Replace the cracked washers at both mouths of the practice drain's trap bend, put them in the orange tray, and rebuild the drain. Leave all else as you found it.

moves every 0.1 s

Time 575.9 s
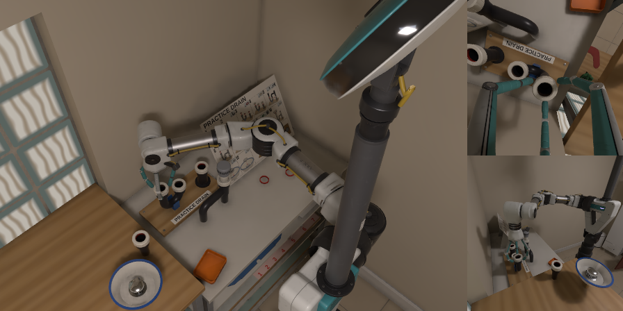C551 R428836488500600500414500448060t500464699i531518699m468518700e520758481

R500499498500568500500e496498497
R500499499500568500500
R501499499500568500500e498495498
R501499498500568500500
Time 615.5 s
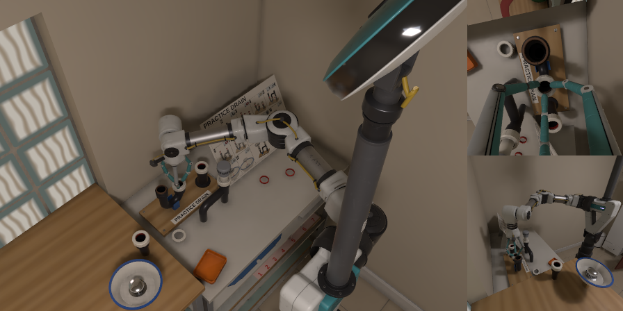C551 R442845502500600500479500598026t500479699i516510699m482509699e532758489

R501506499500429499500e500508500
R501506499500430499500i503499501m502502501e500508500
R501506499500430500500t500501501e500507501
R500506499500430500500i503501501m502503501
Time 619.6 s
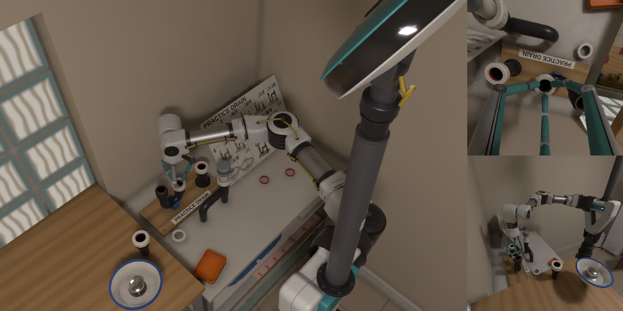C551 R442844502500600500408500460027t500480700i518510700m482510700e533760489

R501499499500569500500
R501498499500569500500
R501498499500569500500e499498499
R500499499500570500500
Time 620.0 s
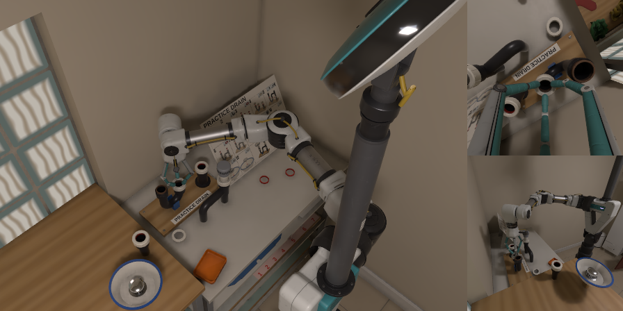C551 R442844502500600500409500541027t500480700i518510700m482510700e533759489

R500499499500570500500e498496498
R500499498500569500500
R500498498501569500500
R500499498501569500500e498496498
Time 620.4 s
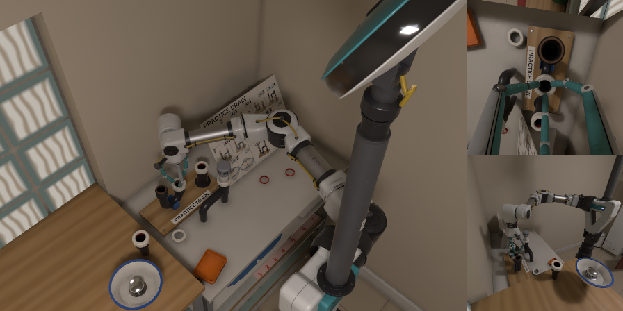C551 R442843502500600500470500595027t500480700i518510700m482510700e532757489

R500499499501569500500
R500499499500569501500
R501498498500569501500e499497500
R501499498500569500500
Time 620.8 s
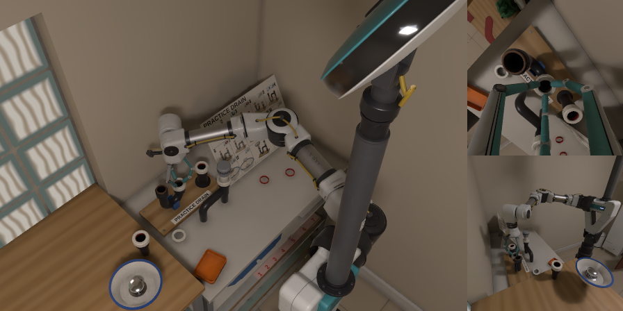C551 R442844502500600500550500586027t500480700i518510700m482510700e532756489

R500499499500565500500e496494497
R500504498500546500500
R500508498501524500500
R501509498
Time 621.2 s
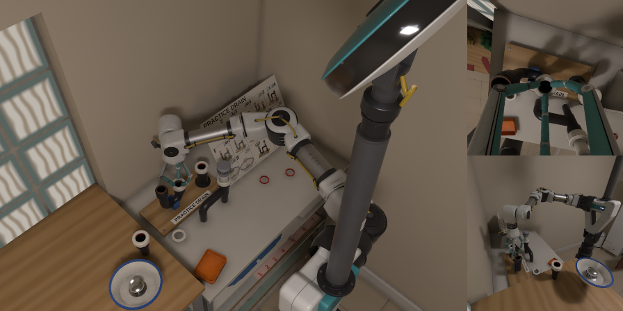C551 R442845502500600500586500551027t500480700i518510700m482510700e532754488

R500507498500498500500
R500507499500477500500i499500500
R500507499499455499500i499500500
R501507498500440499500t500499500m501500500e499510501
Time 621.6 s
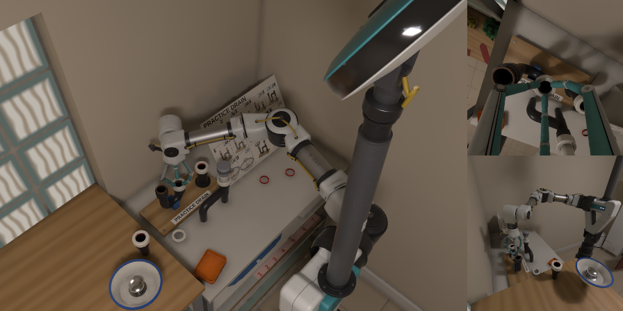C551 R442845502500600500566500575027t500481699i517511699m481510699e532755488

R501507498500434499500m502500500e500510501
R501507498500432500500e501509502
R501507499500431499500i501499500e501510501
R501507499500431499500m503500501e499508500
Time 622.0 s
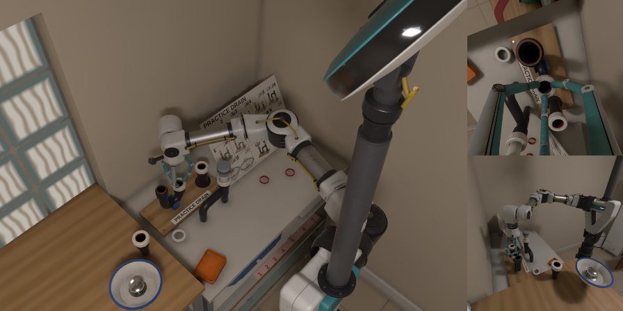C551 R442845502500600500493500600027t500480699i516510699m481509699e532757489

R500507499500431499500m503501501e500509500
R500507499500431499500i501499501e500508500
R500507498500431500500m504502501e500510502
R500507498499431500500e501509501
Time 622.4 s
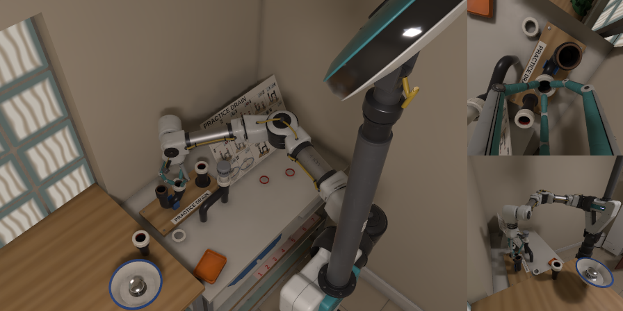C551 R442845502500600501422499563027t500479699i517509699m482508699e532758489

R501507498499431499500i501500501e502510501
R500507498500431499500e500508500
R500507498500431499500i501501501e500508500
R501508498500431499500t500501501m504504501e499506500
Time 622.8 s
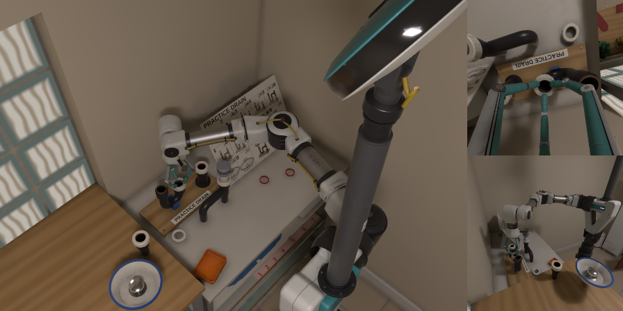C551 R442844502500600501401500487026t500479699i517509699m483508700e532759489

R501508499499431499500m503504500
R501508498499431499500i501502501
R500508498499431499500m502504500e500509500
R500508498500431500500e500506501
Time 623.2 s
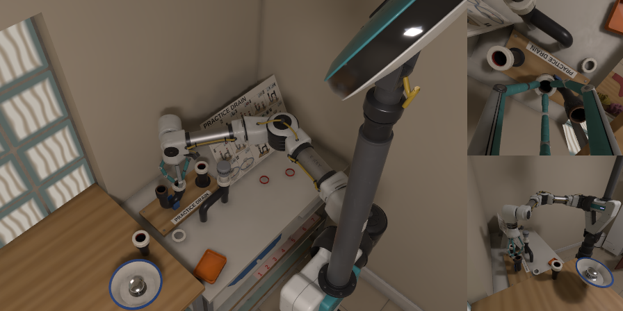C551 R442844502500600500442500419026t500481700i518510699m484510699e532761489

R500508498500431500500e501506501
R500508498500431500500e501507501
R500508498500431499500t500499500m501503500e500507500
R500508498500431499500e500508500
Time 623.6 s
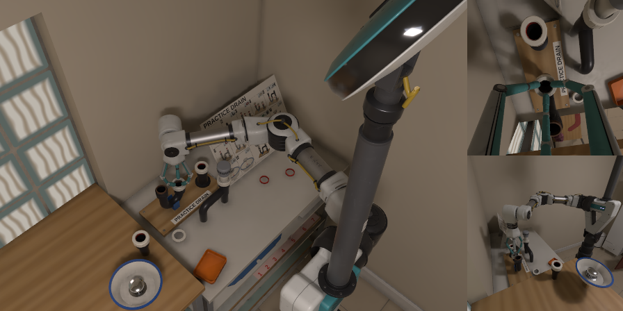C551 R442844502500600501519501402026t500481700i517511699m485511699e532761489

R500508498499435499500m499502501e500509500
R501508499499453500500m499502501e501507501
Rm498501501
hold
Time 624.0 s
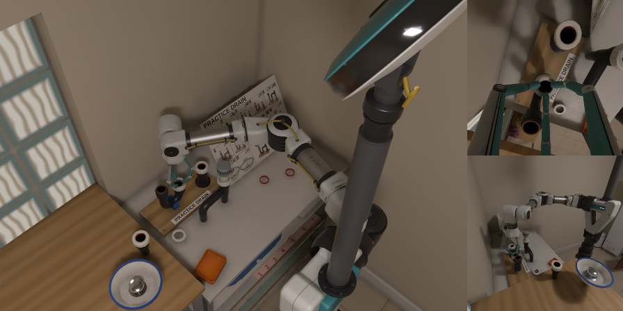C551 R442844502500600500563500423025t500481699i516512699m485511699e532762489

Rm497501501
Rt500498500i502498501
R500507498i503498502
R500502498t500498501m497501502
R500497498t500498501i503498502m496501502
R500496498i503498502m496501502
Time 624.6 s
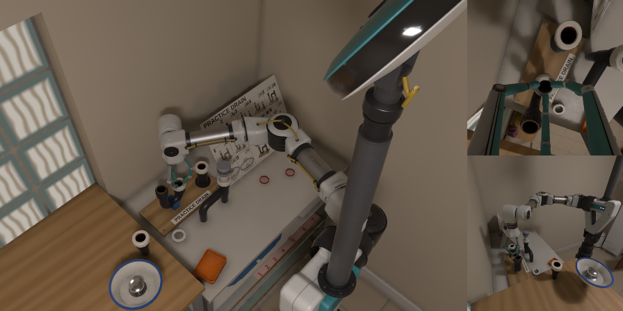C551 R442844502500600500564500423027t500479700i517511700m484511700e532762489

hold
Rt500501500i502498500m498500500
Ri500500499m501499499
Ri498501499
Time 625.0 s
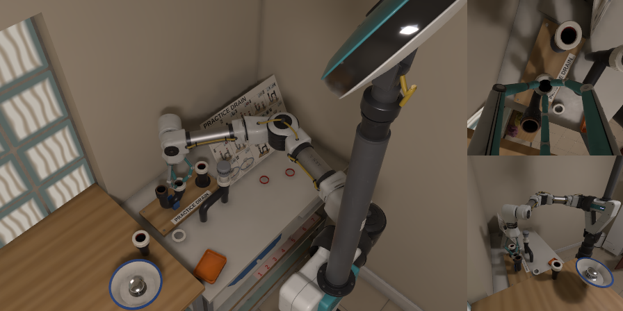C551 R442844502500600500564500423029t500480700i519509700m481511700e533761490

Rt500499500i500502499m500500499
Rt500493499i505505499m495503499
Rt500487500i511507500m490506500
Rt500486500i512508500m487507500
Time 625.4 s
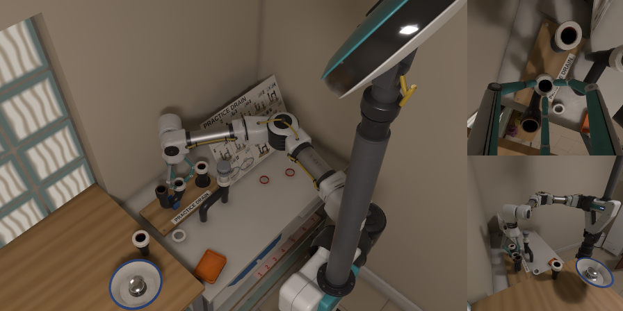C551 R442844502500600500564500424046t500470700i526515700m475515700e533761490

Rm491505500
Rt500496500
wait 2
R500500499
R500504499
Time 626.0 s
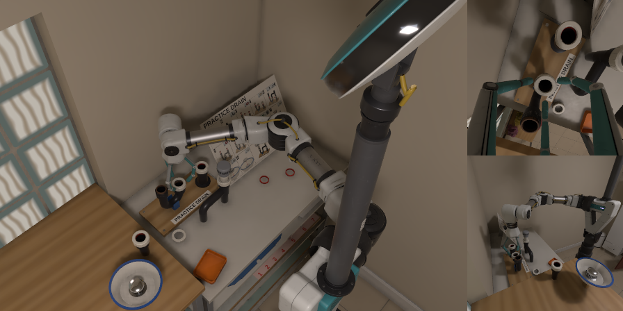C551 R442844502500600500564500424060t500464700i532519700m468518699e533761490

R500510499
R501513498
R501513498
R500508498
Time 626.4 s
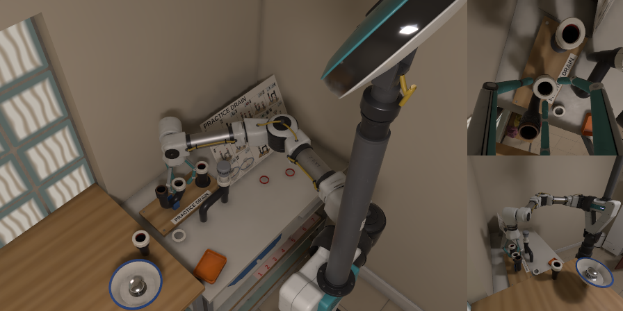C551 R442848502500600499565500424060t500464700i532519700m468518699e533764490

R500503499
hold
hold
R500499499501497500500t500503500i498498500m502499500
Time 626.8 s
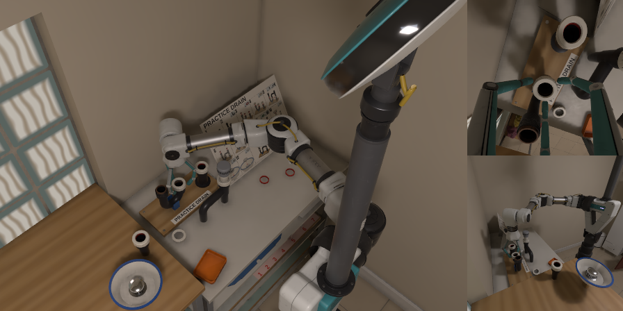C551 R442849502500600500565500424060t500464700i532519700m468518699e533764489

R500499499501495500500t500505500i496497500m504498500
R500499498500494500500t500505500i496497500m504498500
R500499498500492500500t500505500i495497500m504498500
R500499498500482500500i499500500m504498500
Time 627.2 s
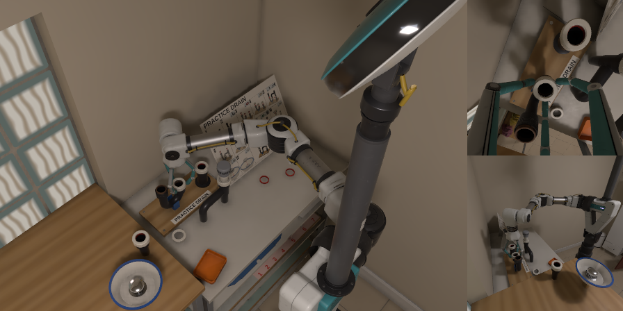C551 R442849502500600500571500430051t500469700i528516700m472516700e533764489

R500499498500470500500t500515496i481489495m518490495e498500499
R501499498500462500500t500529490i464479485m535480486
R501498499500461500500t500534488i457475481m540476482
R501496499500472500500t500529490i461478484m536479485
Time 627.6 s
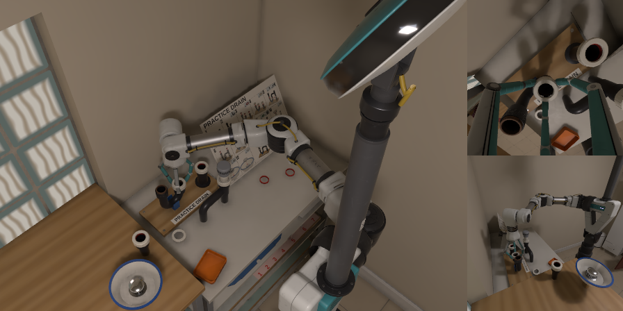C551 R442849502500600500594500466046t500472698i527516699m474515699e533764490

R501494498t500527491i464479485m534480486
Rt500526492i465480486m533481487
Rt500525493i466479487
Ri464478486m534480487
hold
Ri465479486m534481487
hold
Rt500524493i466480487m533481488
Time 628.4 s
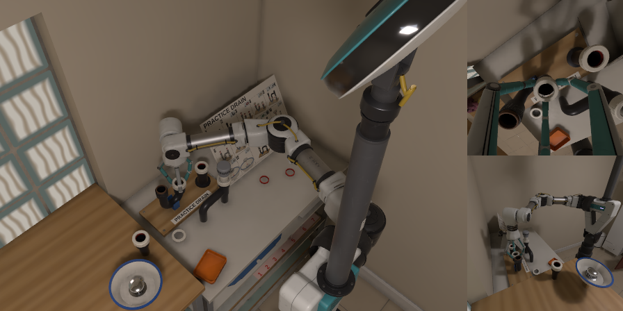C551 R442848502500600500596500473046t500472698i527516699m474516699e533764490

R500497499
R500487499
R501474498i465480486m533481487
R504459495e505480502
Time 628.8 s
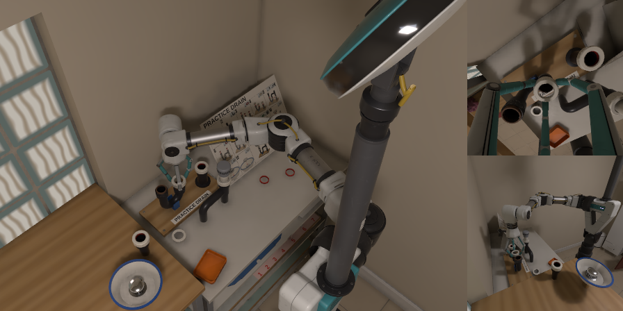C551 R442843502500600500596500473047t500472698i527516699m474516699e533763490

R511451491e511475505
R522454483500501500500e523476510
R535466476500502499500e534481514
R545483469500503499500e544490517
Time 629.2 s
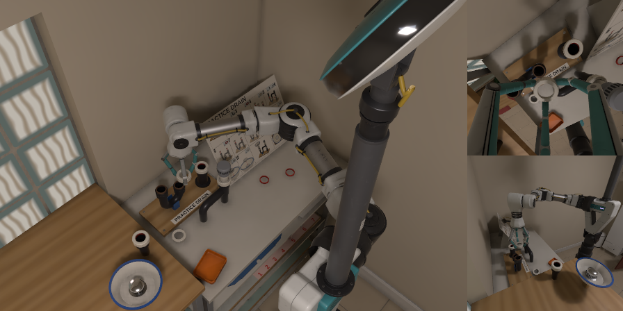C551 R450829497500600500596500471047t500472698i527516699m474516699e541754493

R551497465500504499500e548496517
R554506463500504499500e547500515
R554509462500504499500i464479486m534482487e547503513
R554510462499504500500e546505511
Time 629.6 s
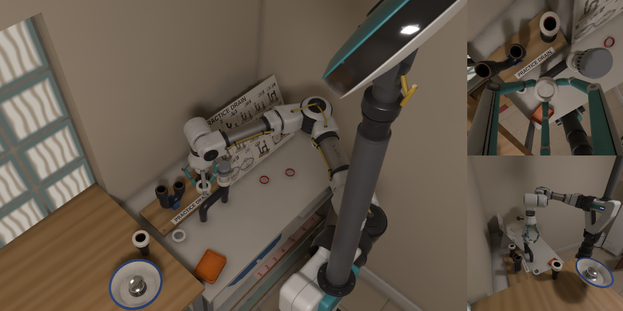C551 R469831484500600501594501467047t500472698i527516699m474516699e558753499

R554512462499504500500e545507509
R553514463499504499500i465480486e543506507
R551519463499504499500e539509505
R545530467499503499500
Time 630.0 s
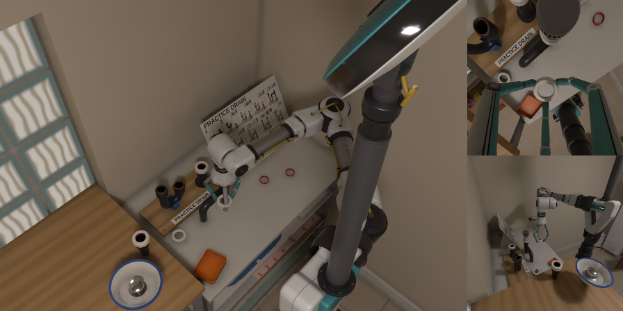C551 R487837472499600501592501462047t500472698i527516699m475516699e572755502

R537541473499502499500
R525552482500502499500
R514559489
R506563495e500531500
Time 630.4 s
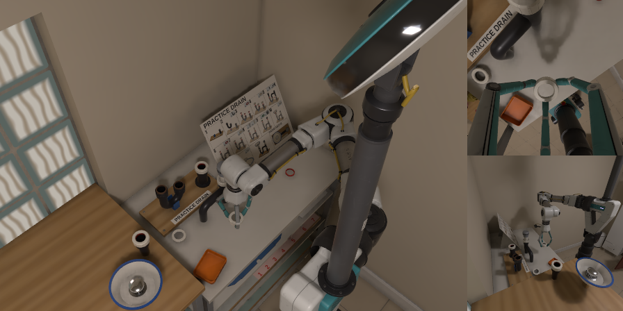C551 R496855466500600500592500460047t500472698i527516699m475516699e578764502

R502562498
R501553499
R501542498
R500529498
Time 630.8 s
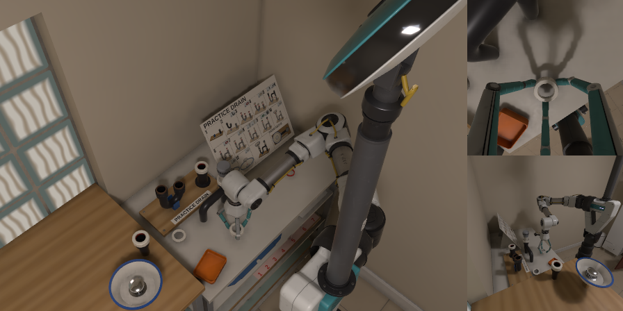C551 R496873466501600500592499460047t500472698i527516699m475516699e576773502

R500519499
hold
R500503499
hold
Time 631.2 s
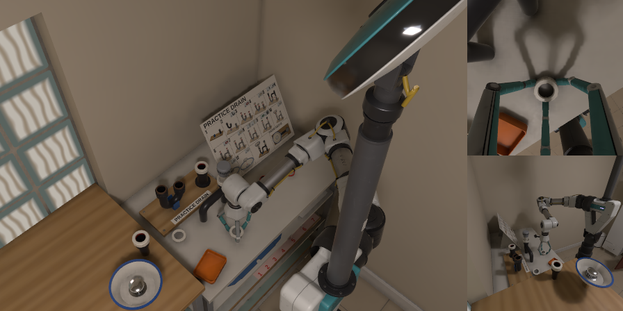C551 R496876466500600500592500460047t500472698i527516699m475516699e576776501

hold
R500501499t500512497i481490495m518490495
Rt500499500i500500501m500500501
R500500499i501500500m499500500
R500498499t500499500i501501500m499501500
R501489498t500499500i501501500m498501500
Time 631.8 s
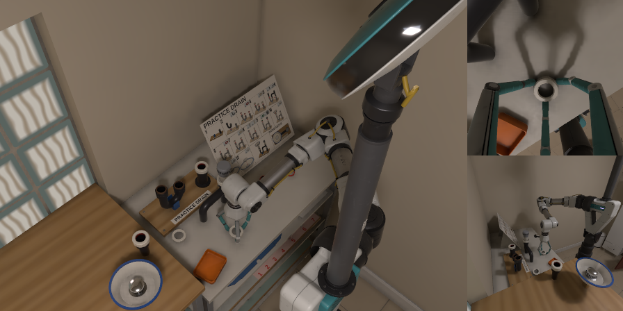C551 R496876466500600500592500460051t500470698i529517699m473517699e576776501

R501477498t500498500i502501500m498501500
R500459498t500494500i504502500m495502500
R500446499t500495501i503501500e507471502
R500438498t500496501m497501500e508466502
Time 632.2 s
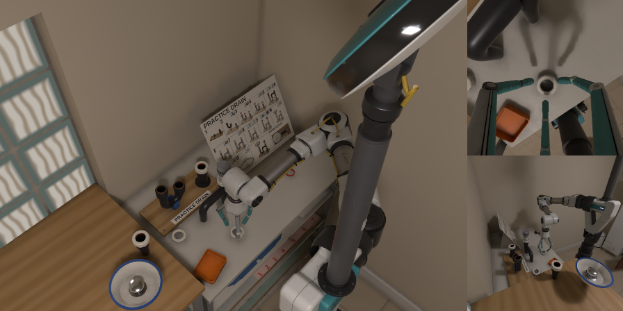C551 R496865466500600500592500460060t500465699i532519699m469519699e577770502

R500434498
R500434498
R498434500
R491438505
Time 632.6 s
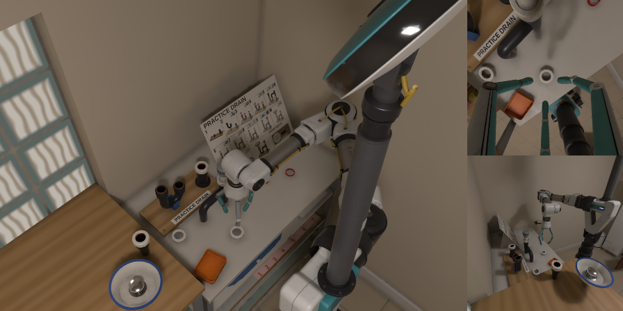C551 R496842466500600501592501460061t500463699i533519699m468519699e579759502

R482443511e491473497
R468458519e481477497
R457473526
R450488532
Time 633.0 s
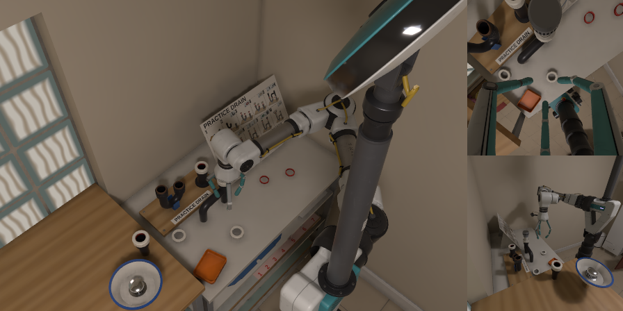C551 R487826472500600500592500460061t500463699i533519699m468519699e573750501

R447498534
R446503535e459506494
R446505535e458506492
R446505536e455504489
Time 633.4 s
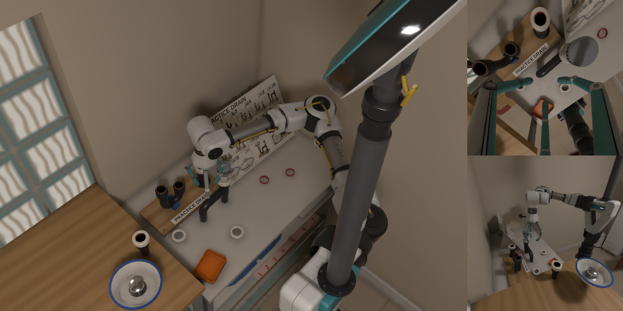C551 R468827485501600500592499460061t500463699i533519699m468519699e558751499

R447506535e455508487
R448510534e452510484
R451515532e453515482
R461525526501500501500e460519484
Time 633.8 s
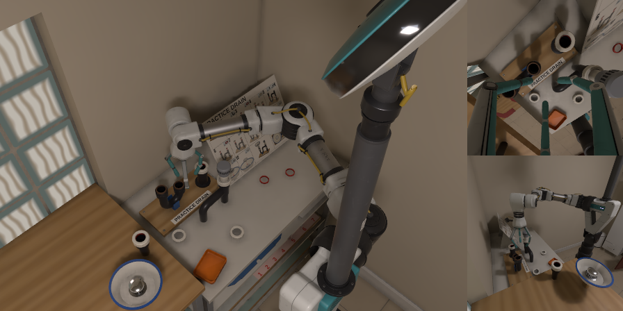C551 R449830497501600499592499460061t500463699i533519699m468519699e541754493

R472534518e471522487
R485534510e483519492
R494527504
R499515500
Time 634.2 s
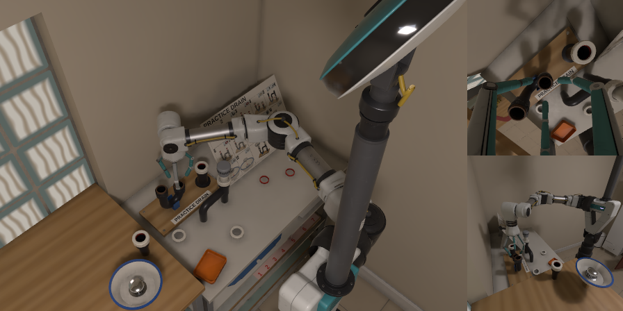C551 R442842502501600500592499460061t500463699i533519699m468519699e533760489

hold
hold
R500499498
hold
hold
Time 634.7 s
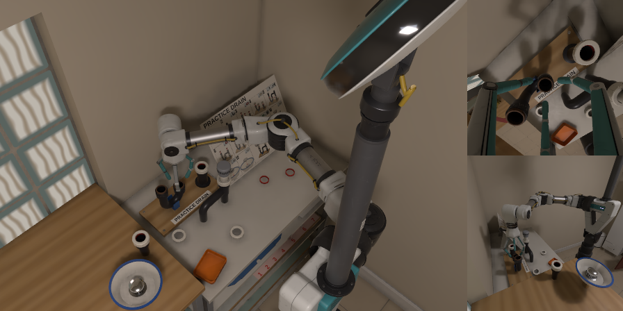C551 R442844502500600500592500460061t500463699i533519699m468519699e533761490

hold
R500506499
R500514499
R501517498
R501515498
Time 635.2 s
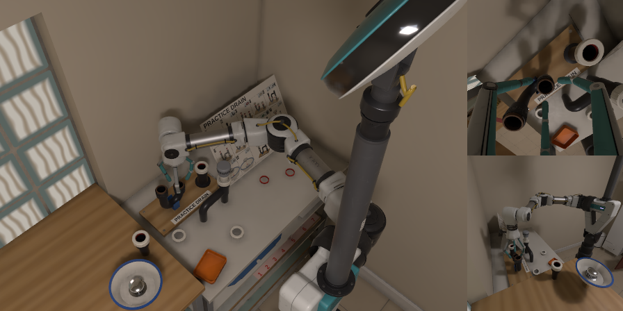C551 R442848502500600500592500460061t500463699i533519699m468519699e533764489

R500508499
R500503499
hold
hold
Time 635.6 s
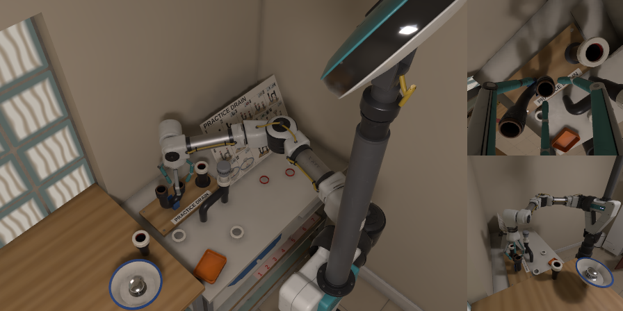C551 R442850502500600500592500460061t500463699i533519699m468519699e532765489

hold
Rt500505500i495497500m504497500
Rt500511500i490495500m509494500
Rt500512500i490494500m510494500
Rt500511500i490494500m510494500
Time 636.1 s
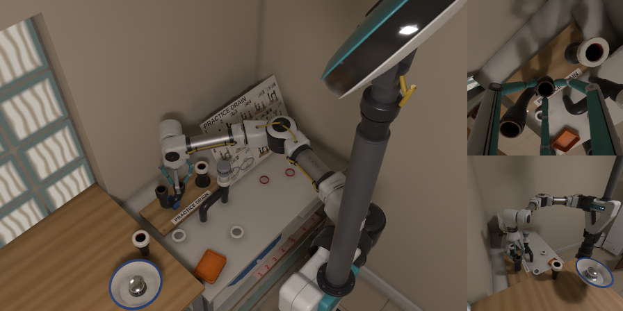C551 R442850502500600500592500460042t500473700i524514700m476514699e533765489

Rt500499500i500499500m504498500
Rt500504499i495497499m504498499
Rt500508497i490494496m509495497
Rt500512497i486492496m511493496
Rt500509498i488494497m510494497
Rt500508498i490494497
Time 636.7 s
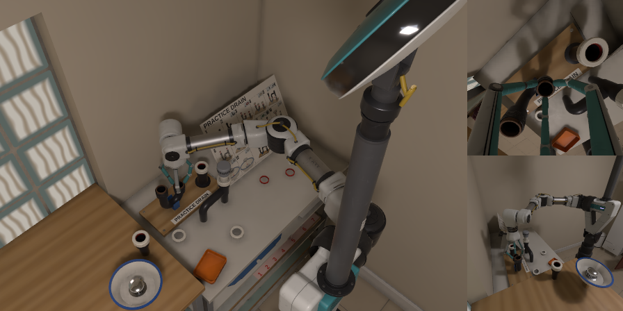C551 R442850502500600500592500460038t500475699i522513699m478513699e533765489

R500494498500501500500t500506499i493496498m507496498
R501483497500502500500i493495498
R503473493500505500500
R508470485500507500500i493496498m506495498e511484505
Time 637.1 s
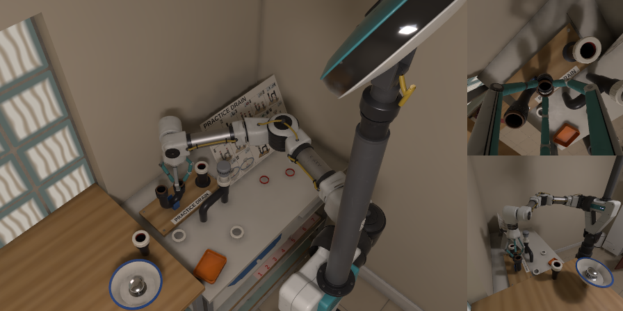C551 R442844501500600500590500457035t500476699i521512699m479512698e533763490

R514480473500510500500t500506498i492495498m507494498e517487508
R521496461500512500500t500508498i490494497m509494497e521493510
R526510451500513500500t500509498i489494497m511493497e523501511
R529518446500513500500e522506510
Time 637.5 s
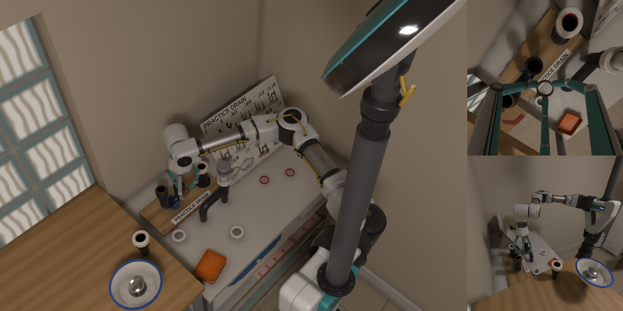C551 R450843488500600501583501444034t500477699i520512699m479512698e540759493

R530522443499513500500e520510509
R531522443499513500500e517509507
R531522443499514499500
R530521443500514499500
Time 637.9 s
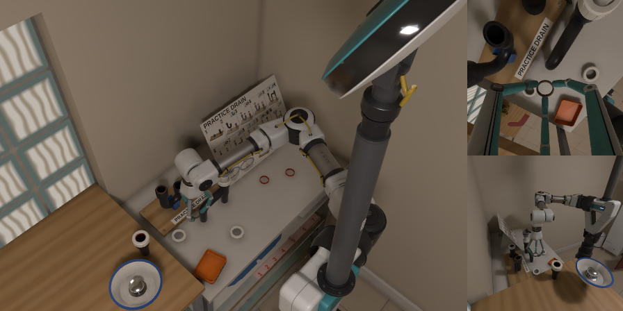C551 R460851469500600500573501432034t500477699i520512699m479512699e546762496

R530522443500514499500
R530523443500514500500
R530522444499513500500e501514500
R529521446499513500500
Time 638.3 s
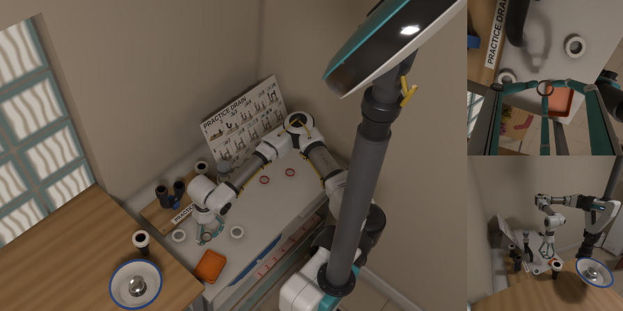C551 R471859449500600501561501421034t500477699i520512699m479512699e547767496

R525518453499511500500i490493497
R519514463500509500500
R513509476
R506504488499503500500
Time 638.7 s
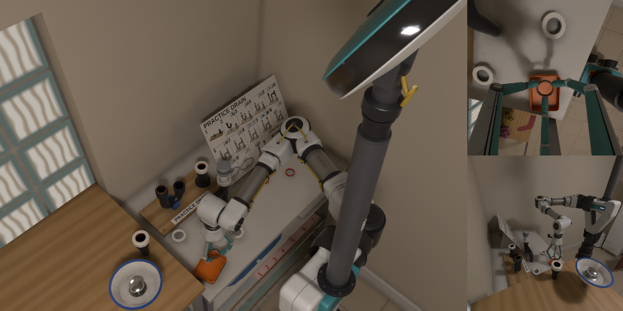C551 R478864438500600501553501415034t500477699i520512699m479512699e546771495

R502500495
hold
hold
R500499499
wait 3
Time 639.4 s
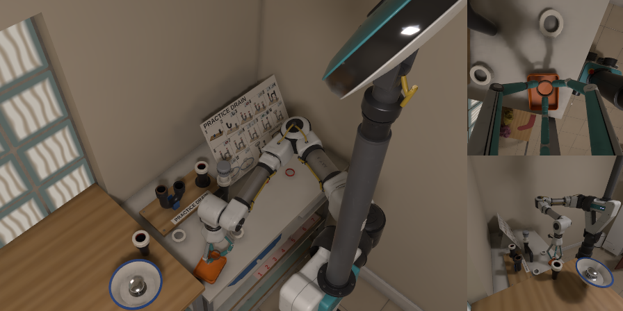C551 R478864437500600499552500415034t500477699i520512699m479512699e546772495

R497507498501500500500
R494514497
R494522496
R495524497
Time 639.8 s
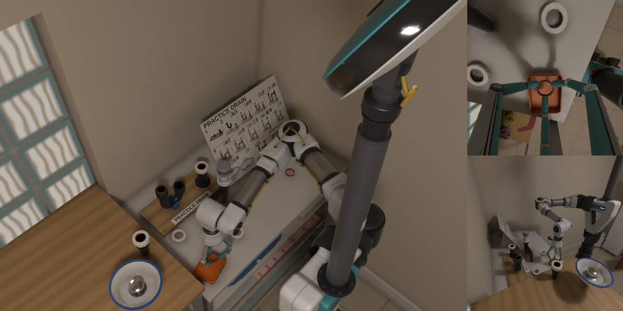C551 R476870437500600500552500415034t500477699i520512699m479512699e544774494

R498522497
R499517498
hold
R500504499
